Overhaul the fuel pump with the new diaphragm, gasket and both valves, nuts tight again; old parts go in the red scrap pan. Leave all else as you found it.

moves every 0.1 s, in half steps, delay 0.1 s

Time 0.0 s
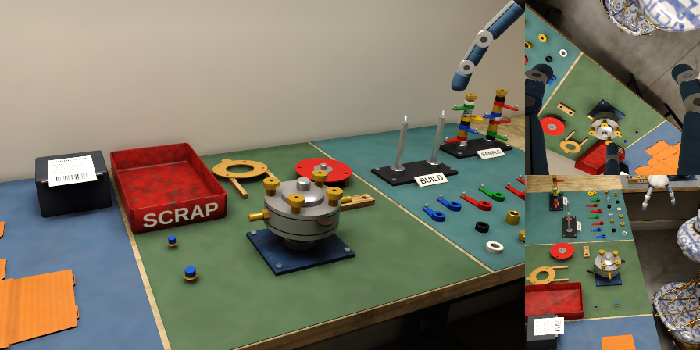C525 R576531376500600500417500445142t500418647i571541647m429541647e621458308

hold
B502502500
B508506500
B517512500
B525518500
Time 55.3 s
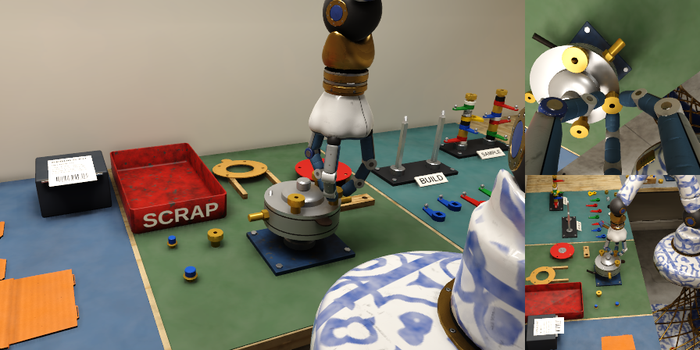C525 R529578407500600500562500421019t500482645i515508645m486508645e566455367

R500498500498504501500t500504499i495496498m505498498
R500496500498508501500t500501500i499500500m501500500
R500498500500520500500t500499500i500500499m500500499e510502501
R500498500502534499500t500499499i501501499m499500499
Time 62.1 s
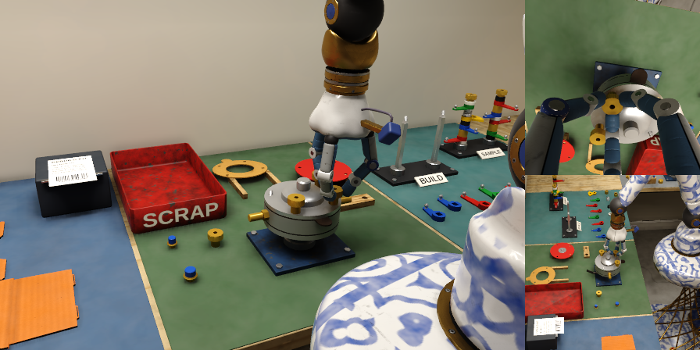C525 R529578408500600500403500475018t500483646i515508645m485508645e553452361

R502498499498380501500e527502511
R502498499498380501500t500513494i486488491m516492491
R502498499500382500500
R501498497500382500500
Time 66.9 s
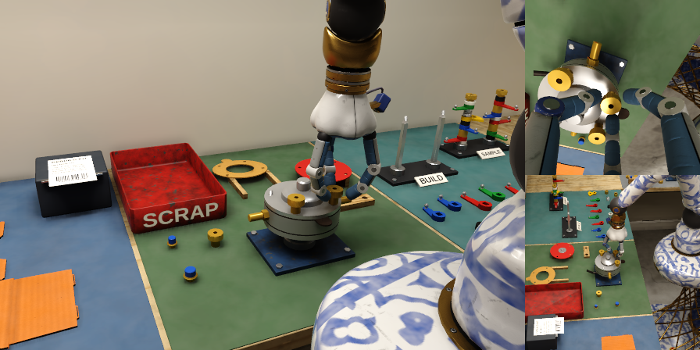C525 R529577407500600501512501401030t500477647i520511647m480512646e531454352

hold
hold
R497500499500494500500t500503500i497498500m502499500e492504495
R500502500500492500500t500505500i495497500m504498500e488506496
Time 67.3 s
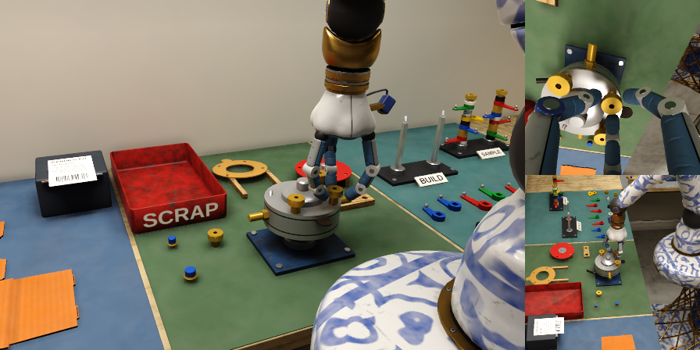C525 R529577408500600501512501401029t500478647i520511647m480511646e530455352

R500502500500490500500t500505500e492504498
R500500500500486500500t500505500i496498500m504498500e494502499
R500500500500484500500t500501499i498499499m501500500
R499500498500476500500t500507496i491494495m507496496
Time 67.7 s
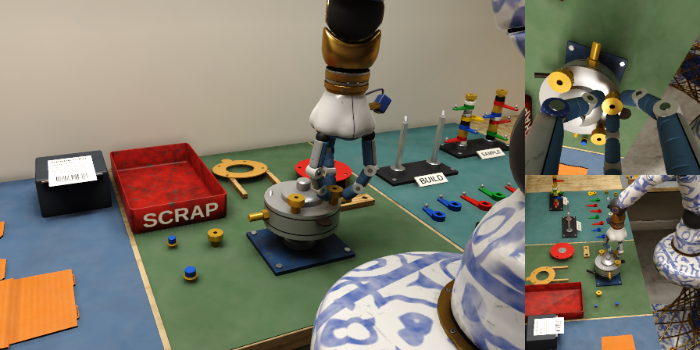C525 R529578408500600501520501402022t500481647i516510647m484510647e529455352

R499500498500440500500t500511494i486491491m512493493
R500500500500402500500t500511495i487491492
R500498500500384500500t500512495i485490492m512493494
R499498498500382500500t500513494i484489491m514492493e535490510
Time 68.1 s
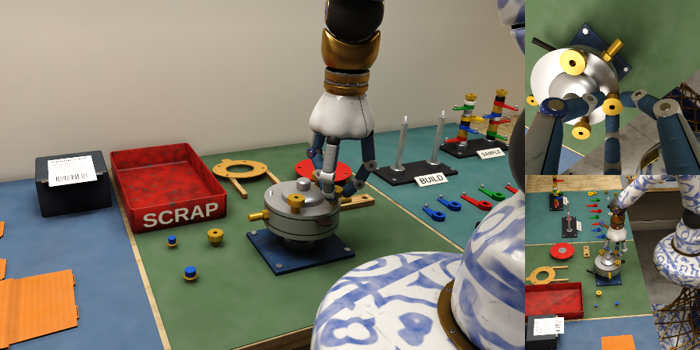C525 R529578408500600500575500433019t500482646i515509646m485508645e534454354

R499498498500380500500t500515493i482488489m516491491
R500498500500380500500
R500498500500380500500t500514493
R499498498500382500500
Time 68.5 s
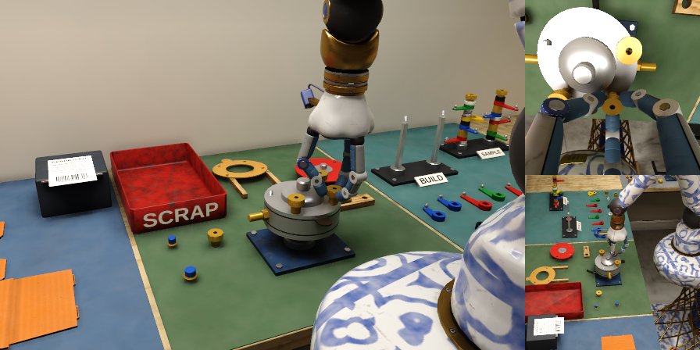C525 R529578408501600501599499517018t500483646i515509646m485509645e540453356

R499498498498382501500
R499498498498382501500
R500498500500382500500
R499498498500382500500
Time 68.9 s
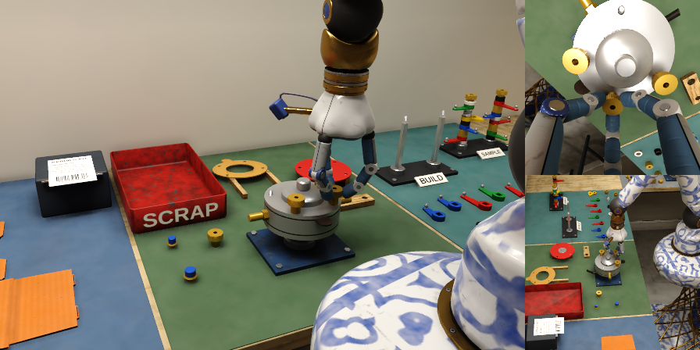C525 R529578408501600501549499587018t500483646i514509646m485509645e544452357

R499498498498382501500i483486489
R500498500498382501500
R501498497500382500500
R501498497500382500500
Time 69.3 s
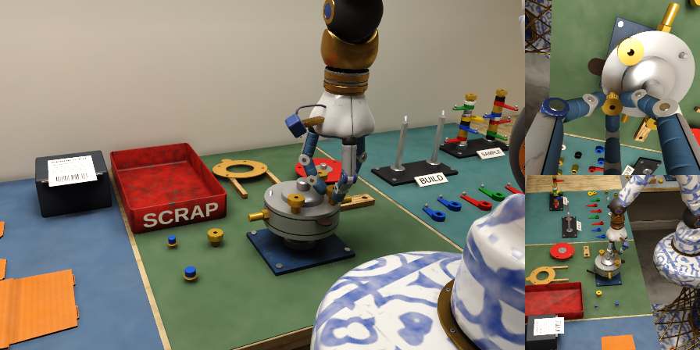C525 R529578408500600501474500596018t500483646i514509646m485509645e547452358

R499498498500382500500
R499498498500382500500
R502498499500382500500
R502498499498382501500
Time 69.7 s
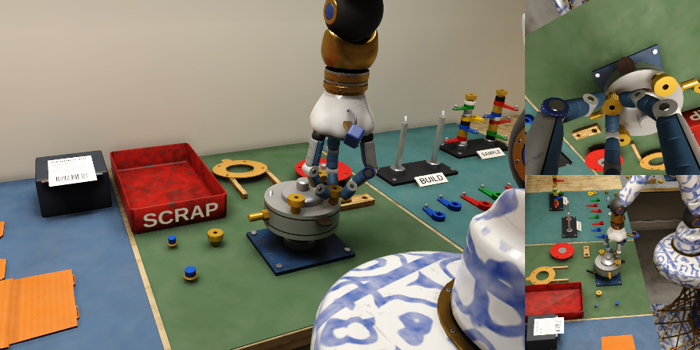C525 R529578408500600501408499540018t500483646i514509646m485508645e550452359

R502498499500380500500
R502498499500380500500
R499498498500382500500
R500498500500382500500
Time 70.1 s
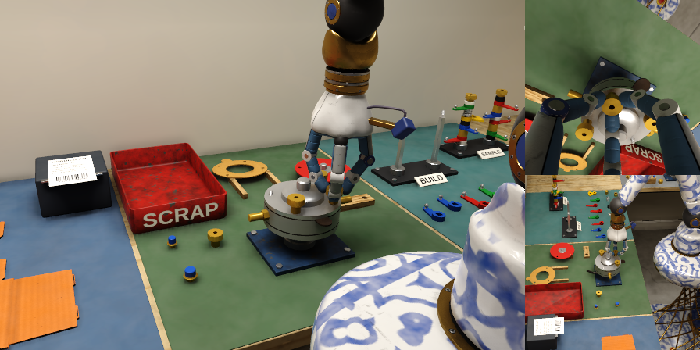C525 R529578408499600500417500444018t500482646i514508646m485508645e555452362

R502496499500382500500
R500496500500382500500
R500496500500380500500
R500496500500382500500
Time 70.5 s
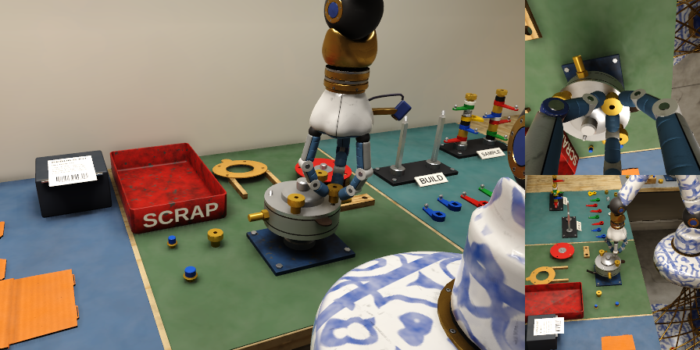C525 R529577408500600500491500400018t500482646i515508646m485509645e559453363

R501496497500382500500e534506511
R502498499500390500500e552512521
R501498502500430500500
hold
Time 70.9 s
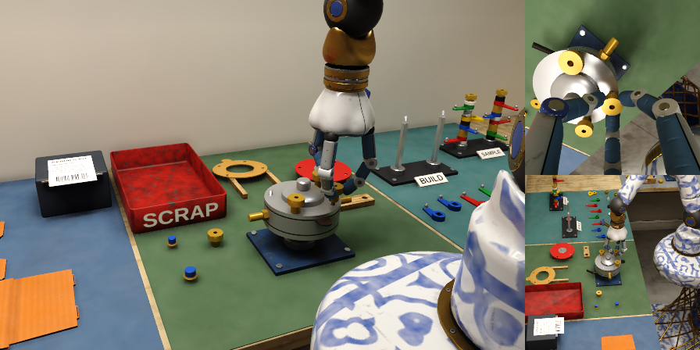C525 R529577407500600500558500419018t500482646i515508646m485509645e566454365

Rt500512494i486489491m513493493
Rt500510496i488491493m510495495
R500494500e508500497
R500470500e518494484
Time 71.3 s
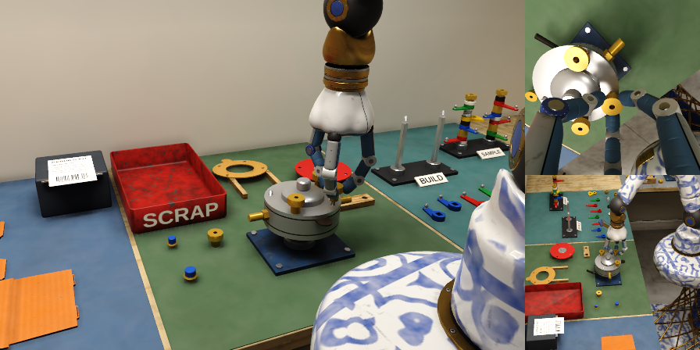C525 R529576408500600500562500421019t500482646i515508646m485509645e568455366

R502446499500506500500e523486466
R512450500500534500500t500512495i487490492m510494495e524488467
R522472500500566500500t500513494i485489491m512492494e517492475
R534494501500592500500t500514493i483489489m514491492e501490476
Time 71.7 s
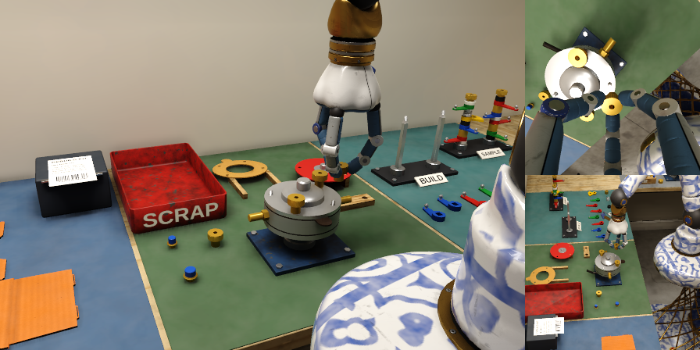C525 R531567407500600501547500412019t500482646i515508646m485509645e571453361

R545508499500606500500t500515493i482488489
R552518499500612500500
R557526499500614500500
R557528499500614500500
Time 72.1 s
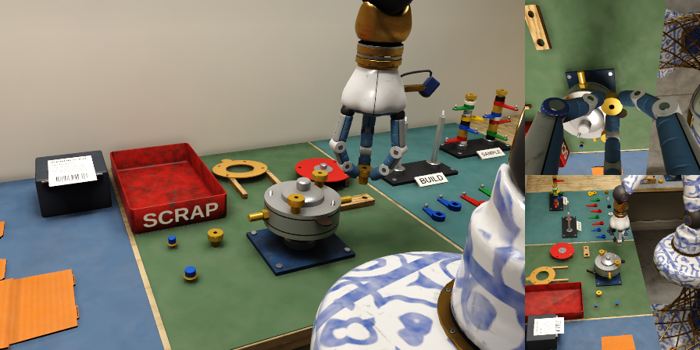C525 R541570408500600500470500405018t500482646i515508646m486508645e570451356

R554530498500614500500
R552532499500614500500
R552534499499614498500
R550534500501614497500
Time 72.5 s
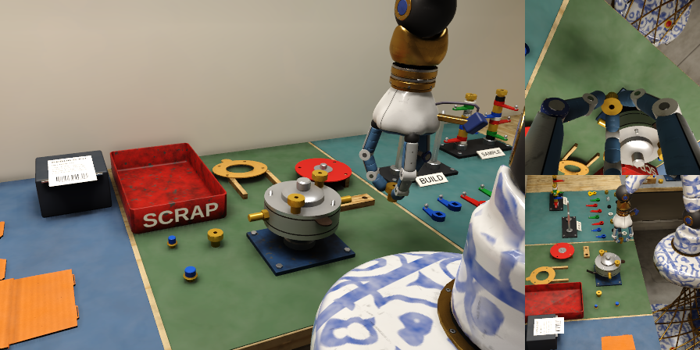C525 R553577407499600500408499461018t500482646i515508646m486508645e570451357

R548536500501614497500
R547538498500612500500
R548538500500612500500
R548540500501614497500
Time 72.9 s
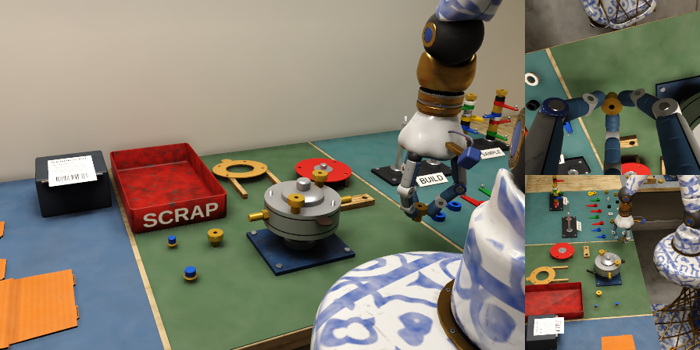C525 R563585407499600500410499543018t500482646i515508646m486508645e570453363

R543540500501614497500
R536540500500614500500
R529538500500612500500
R521534499501600497500
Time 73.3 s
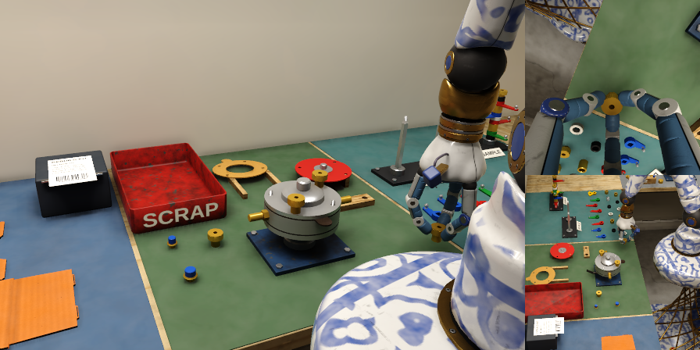C525 R572594407499600500474500597018t500482646i515508646m486508645e570457371

R512528500501582497500
R506524498500548500500
R502522499t500515492i482489489m514490492
Rt500513494i485490491m511492494
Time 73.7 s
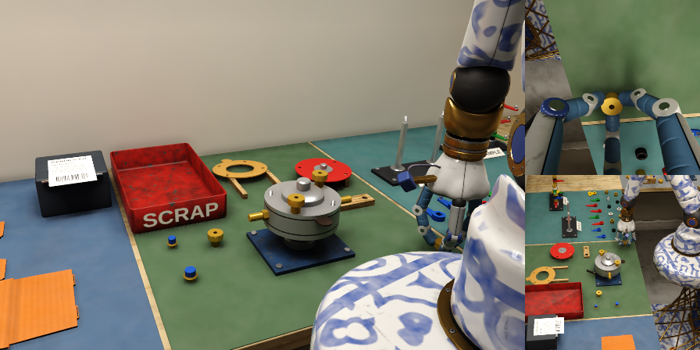C525 R575601407500600500524500597018t500482646i515508646m485508645e568462379

R498502501t500511495i488492493m508493496
Ri488491493
R500500500
Rt500508496i491493495m507495496
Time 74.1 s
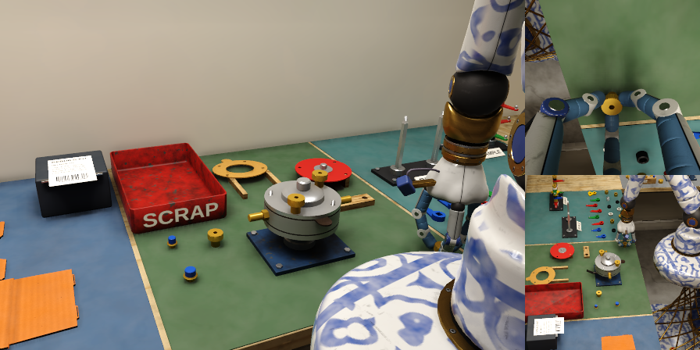C525 R575602407500600500523500597019t500482646i515508646m484508646e568463379

Rt500503499i497498499m503498499
Rt500499500i501500500m500501500
Rt500499500i501501500m499501500
Rt500498500i501501500m498501500
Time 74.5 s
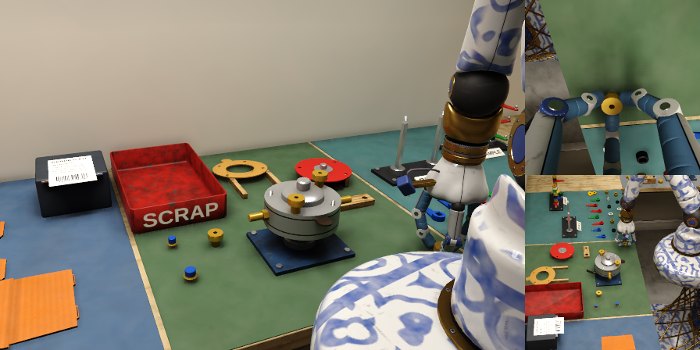C525 R575602407500600500523500597022t500480647i516509647m484509646e568463379

Rt500498500i502501500m497501500
Rt500496500i503502500m496502500
Rt500497500i504502500
hold
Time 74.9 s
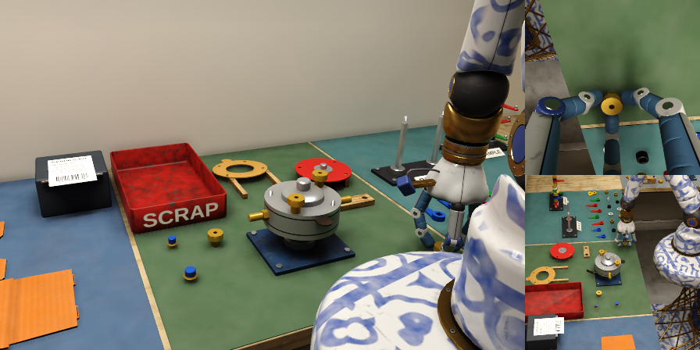C525 R575602407500600500523500597028t500477647i518511647m481510646e568463379

hold
R500494500i501501500m499501501
R500466500
R497438499500504500500
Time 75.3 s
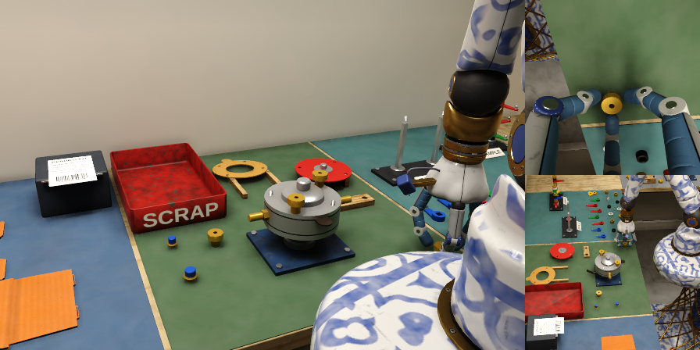C525 R575599407500600500523500597032t500476647i521512647m479512647e568461376

R483434497500524500500
R466446496500550500500
R445450496500580500500
R425450494500604500500
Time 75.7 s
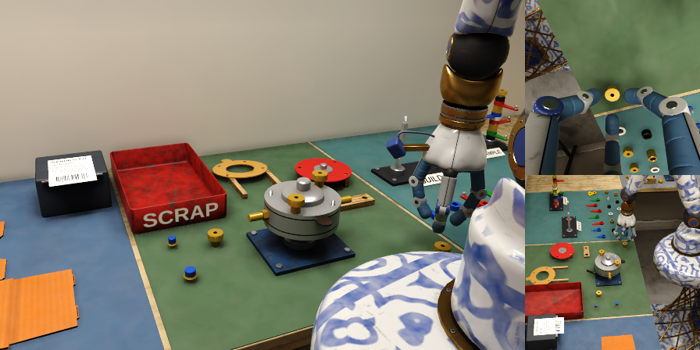C525 R570587407500600501548499588033t500476647i521512647m479512647e563455367

R414454492500614500500
R411458491498616501500
R408462491498618501500
R406466492500616500500
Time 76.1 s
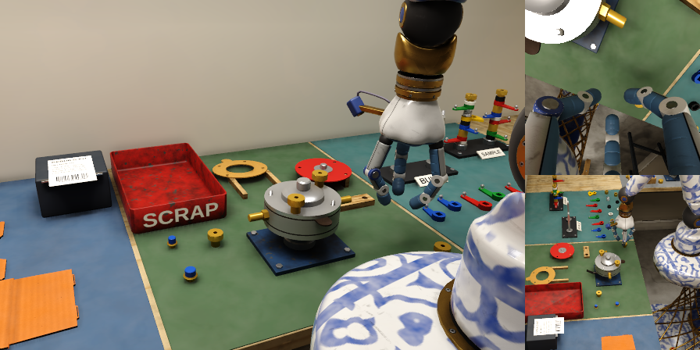C525 R548576405500600500599500512033t500476647i521512647m479512647e550450353

R404468491500616500500
R405472490500616500500
R404480491498618501500
R406488492499612503500
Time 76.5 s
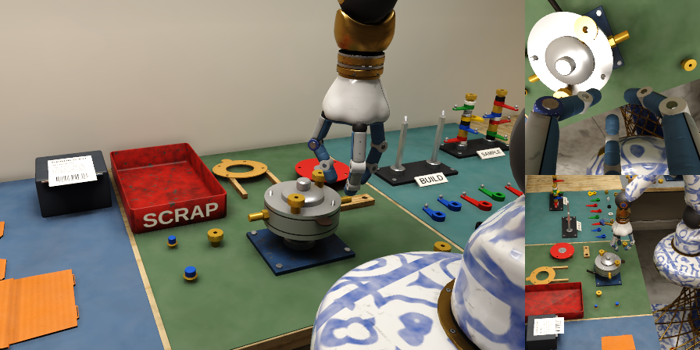C525 R530571403501600501580500440033t500476647i521512647m479512647e546449348

R426502493500588500500e444512487
R448514493500562500500e413522476
R466524496501538502500e408526476
R483536499501516502500e431526493
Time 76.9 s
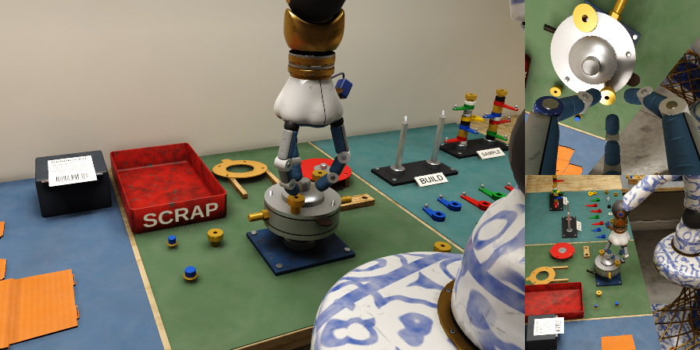C525 R515573401501600500531500405033t500476647i521512647m479512647e528454344

R498534501e458522506
hold
R502504499
hold
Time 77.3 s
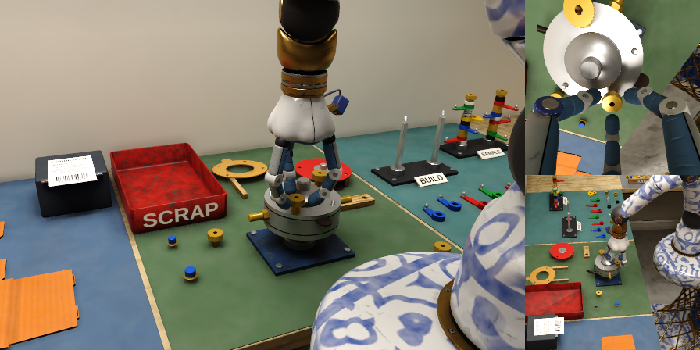C525 R515577401500600500529500404033t500476647i521512647m479512647e523456345

R500500500
R500500500500498500500t500505500i495497500m505497500
R500500500500494500500
R500502500500490500500t500505500m506497500e492502498
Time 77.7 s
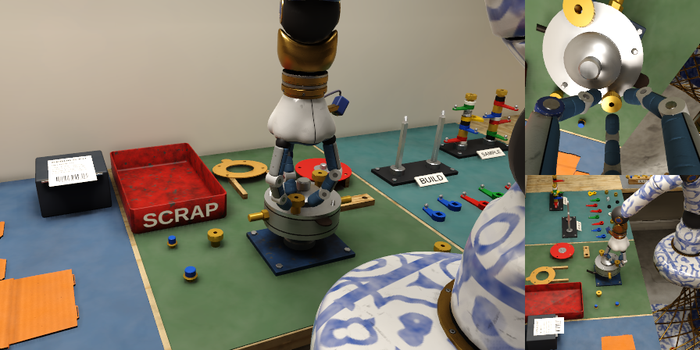C525 R515578401500600500531500405026t500479647i518511647m482510647e523456345

R500502500500488500500t500501499i499499499m502499499e490504495
R499500498500486500500t500505498i494497497m506497497
R500500500500484500500t500510495i487493493m513493493
R500500500500460500500t500515492i482489489m518490489
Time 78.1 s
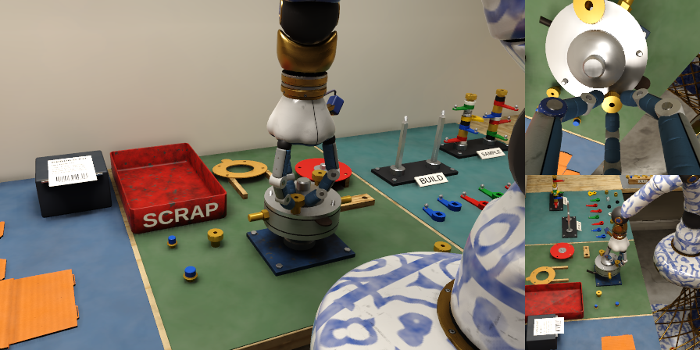C525 R514578401500600500541500409021t500481646i515510646m485509646e522457345

R500498500500420500500t500515493i484489490
R500498500500392500500t500514494m516491491
R500498500500382500500i485488491
R500498500500382500500i485487491
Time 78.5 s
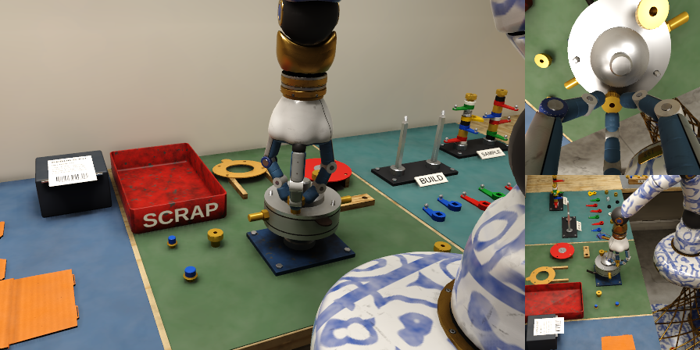C525 R514578401501600500591499459019t500482646i514510645m486508645e527455348

R500498500501382502500
R500498500498382501500
R500498500498380501500
R499498498500380500500
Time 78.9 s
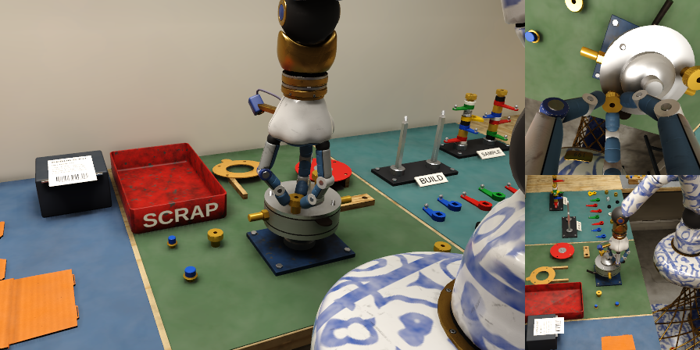C525 R515578402501600500594499535019t500482646i514510646m486508646e531454350

R499498498500382500500i485486490
R499498498500382500500
R499498498498382501500
R499498498498382501500
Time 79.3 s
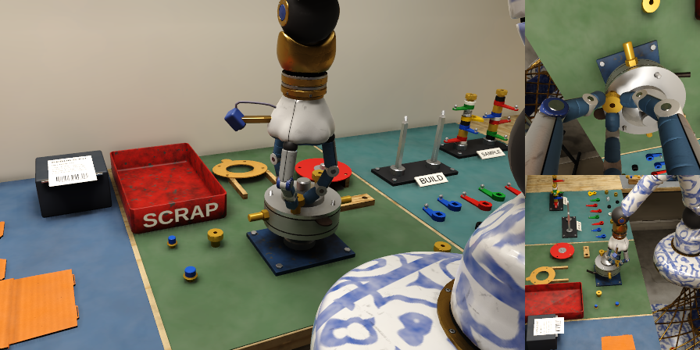C525 R514578402500600501521499598019t500482646i515510646m485509646e537453353

R499498498500382500500
R501498497500380500500i486485490
R501498497500380500500
R501498497500382500500
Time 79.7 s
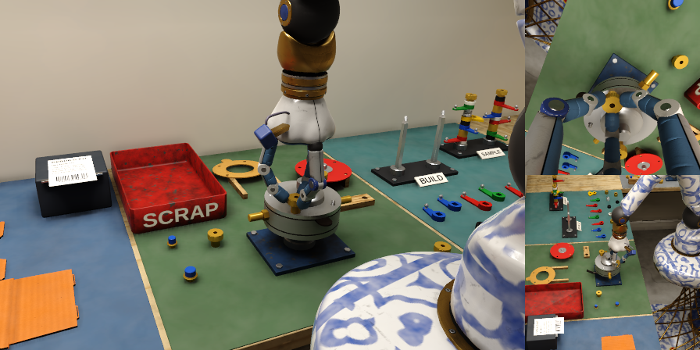C525 R514578402500600501446499584019t500482646i515509646m485508646e540453355

R501498497499382498500
R501498497499382498500
R501500497500382500500t500513493i485489490m517492490
R502498499500382500500
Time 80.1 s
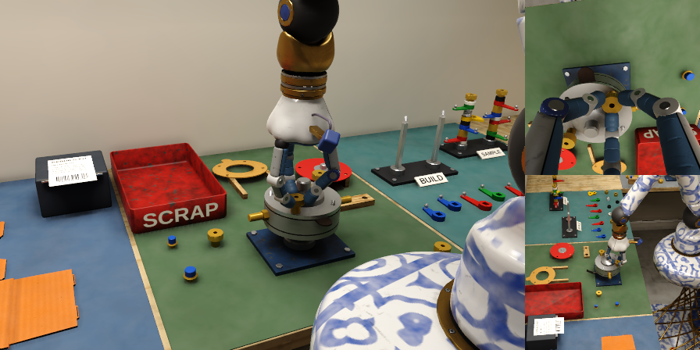C525 R514578401500600501400500500019t500482646i515507645m485508646e544452357

R502498499499382498500
R502498499499382498500
R502498499498382501500i485490491
R502498499498382501500
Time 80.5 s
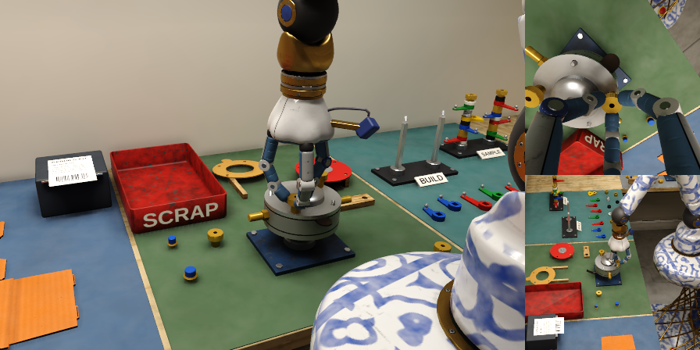C525 R514578401500600500429500430019t500482646i515507645m485508646e547453359

R500498500500380500500
R500498500500380500500
R500498500500382500500i484491491
R500498500500382500500
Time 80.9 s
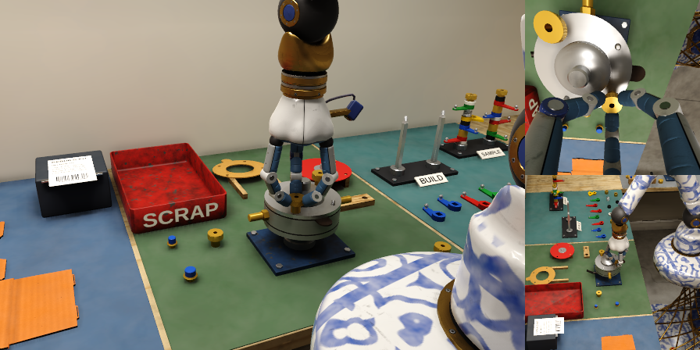C525 R514578401500600500521500402019t500482646i515507645m485508646e552453363

R502498499500380500500e537508524
R500498500501408502500e542508528
R500498500499456503500
hold
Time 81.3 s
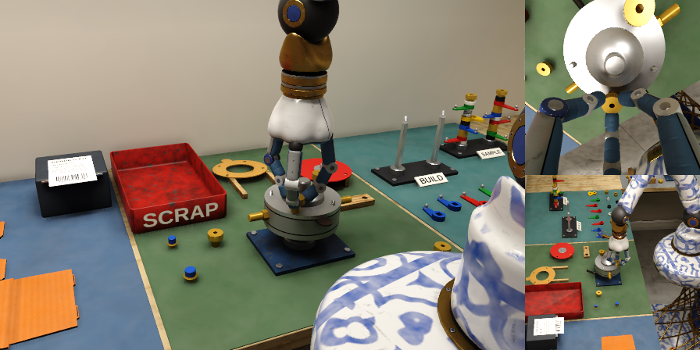C525 R514578401499600500575500434019t500482646i515508646m485508646e558455367

R499498498500500500500
hold
hold
R500498500500506500500t500507497i492495496m509496496
R500498500500514500500t500499500i499500500m501500500e506502501
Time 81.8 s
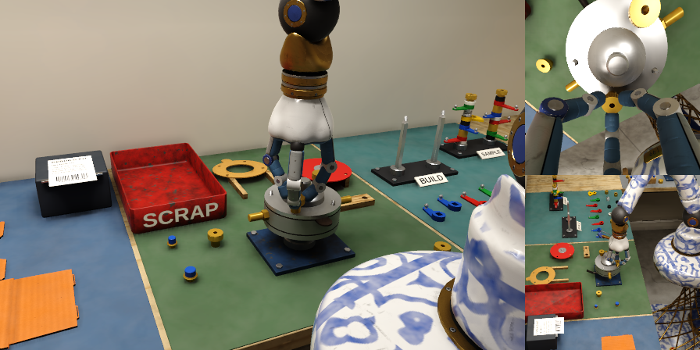C525 R514578401500600500575500434019t500482646i515508646m485508646e558455367

R499498498500528500500i501501500m499500500
R500498500500546500500t500499500i501501500m498500500
R500498500500574500500t500499499i501501499m498500499
R500498500500602500500t500498499m498501499
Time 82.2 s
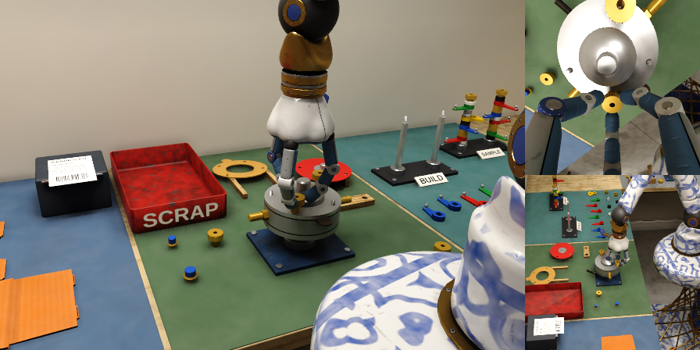C525 R514577401500600500546500411024t500480646i518509646m483509646e557454366

R500498500500616500500t500498500i501501500m499501500
R499498498500618500500t500499500m499501500
R500498500500616500500
R500500500500616500500t500500501i501502501m499501501
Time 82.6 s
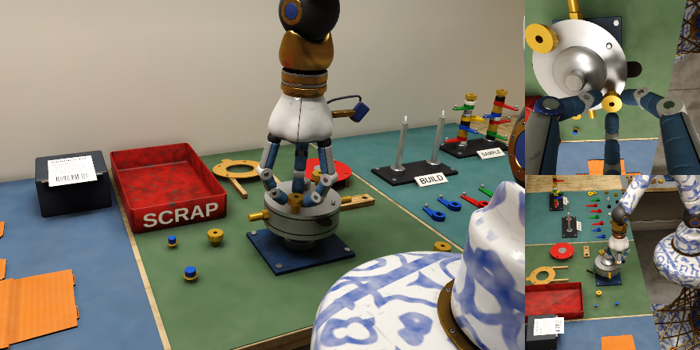C525 R514577401499600500462500408026t500478645i518509646m481510646e552453362

R500500500500618500500t500499501i502502501
R500500500500618500500m499501501
R500500500500618500500t500499500i501501500m499501500
R500500500500616500500
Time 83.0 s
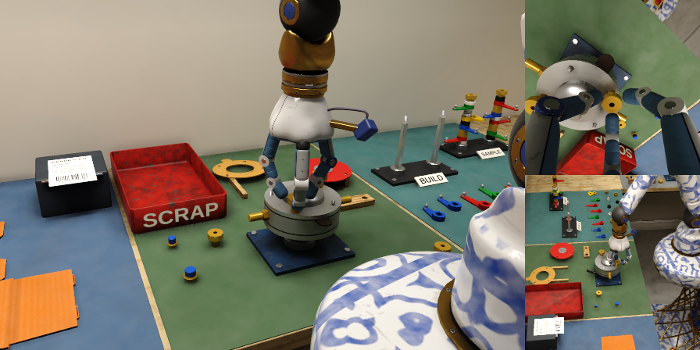C525 R514577401499600501404499471029t500477646i520511647m480511647e548452360

R502498499499618498500
R502498499500618500500
R500500500500616500500
R500500500500616500500
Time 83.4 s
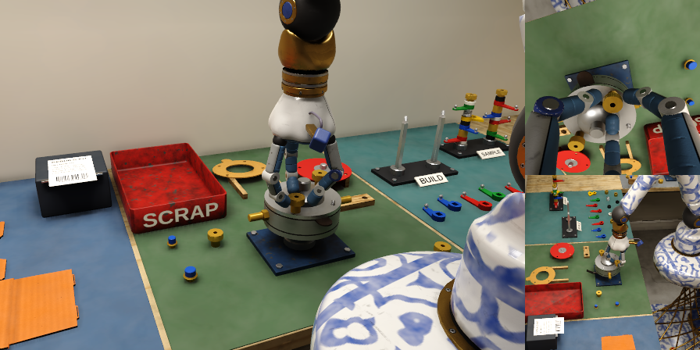C525 R514577401500600501411499546030t500477646i520511647m480511646e546452358

R500500500500616500500
R500500500500616500500
R500500500500618500500
R500500500500618500500
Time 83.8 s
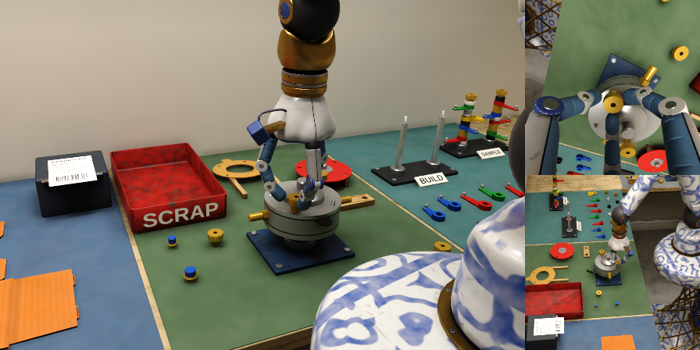C525 R514577401500600501490499599030t500477646i520511647m480511646e541452356

R500500500500616500500
R500500500500616500500
R500500500500618500500
R500498500500618500500
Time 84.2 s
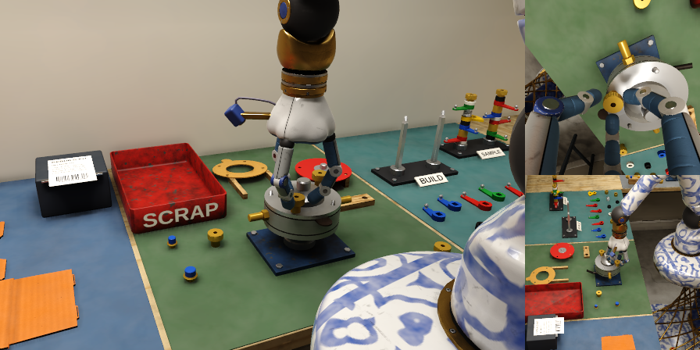C525 R514577401500600500570500571030t500477646i520511647m480511646e538453354

R500498500500616500500
R500500500502616499500
R500500500502616499500
R500500500500618500500
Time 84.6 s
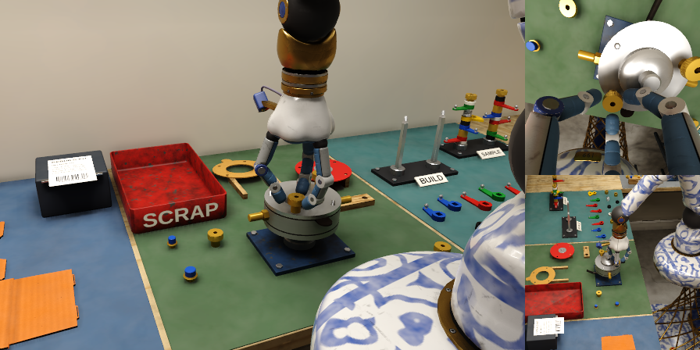C525 R514577401500600501600500491030t500477646i520511647m480511646e534453351

R500500500500618500500
R500500500500616500500
R500500500500616500500
R502502499499610498500e453514476
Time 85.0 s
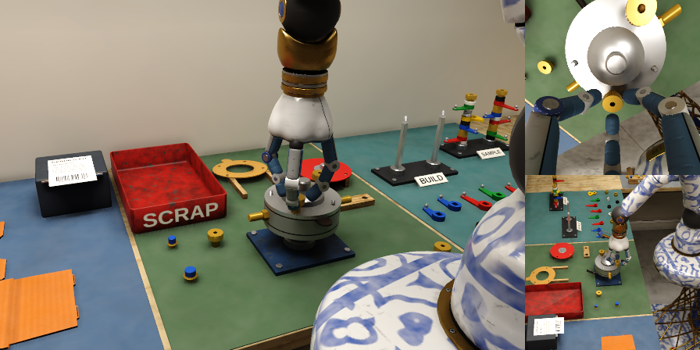C525 R514577401500600501557501418030t500477646i520511647m480511646e530454349

R500502500499570498500
hold
hold
hold
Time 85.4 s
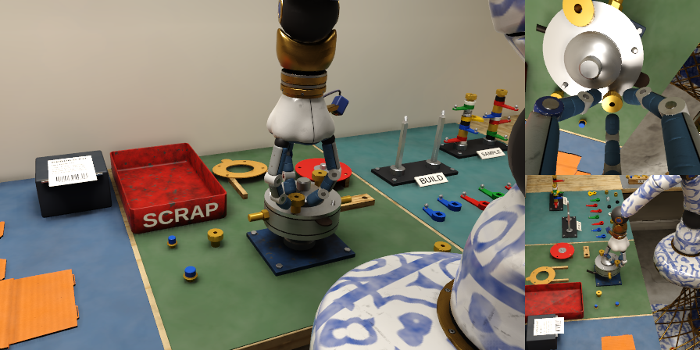C525 R514577401500600500529500404030t500477646i520511647m480511646e525456346

R499500498500496500500t500502500i498499500m502499500e494502494
R500502500501492502500t500504500i496498500m504498500e491504494
R500502500500488500500m504498500e492502495
R500500500500486500500t500504500i496498500m504498500
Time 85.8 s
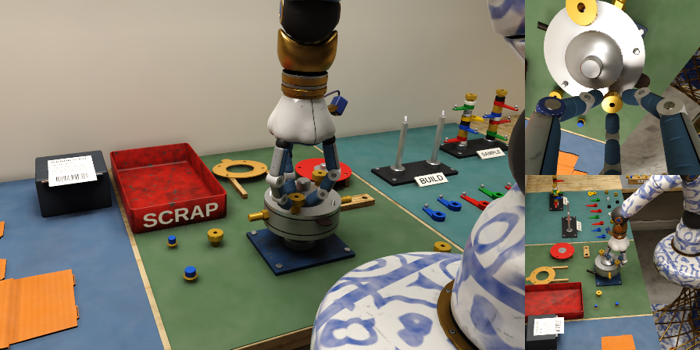C525 R514578401500600500534500406024t500480646i517510647m483510647e523456345

R500500500500484500500t500501500i499499500m501499500
R502500499500476500500t500505497i493495496m507496496
R500500500500440500500t500508496i490493494m510495494
R500500500500402500500t500509496i489493494m511494494
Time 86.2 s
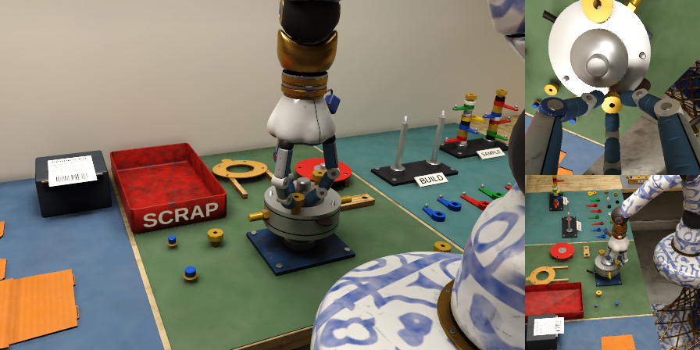C525 R514578401500600500557500418020t500481646i515509646m485508645e525456346

R500498500500386500500t500510496i488492493m512494494
R500498500500382500500t500511495i486491492m513493493
R500498500501382502500t500512494i484490491m515492492
R499498498501382502500t500513494i483489490m516491491
